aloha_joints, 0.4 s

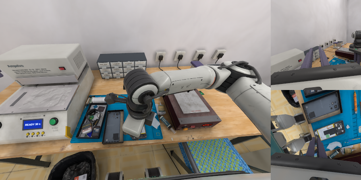R joints 84 19 -82 124 -91 98 42, 289 -31 94, -1 -1 -100, 89 -46 -1, 9. L joints 57 129 -72 126 30 47 -115, 377 345 354, 73 -68 1, -68 -73 0, 24. Torso joints 267. Base. Head -5 46. Camera 150 -7 487, 69 -6 -72, -9 -100 0
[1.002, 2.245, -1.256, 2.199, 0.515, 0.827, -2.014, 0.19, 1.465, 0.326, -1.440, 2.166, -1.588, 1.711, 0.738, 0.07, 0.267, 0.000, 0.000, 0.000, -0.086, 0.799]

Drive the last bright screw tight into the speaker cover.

[1.002, 2.244, -1.257, 2.198, 0.515, 0.827, -2.015, 0.19, 1.473, 0.320, -1.448, 2.166, -1.592, 1.711, -0.215, 0.00, 0.267, 0.000, 0.000, 0.000, -0.086, 0.798]
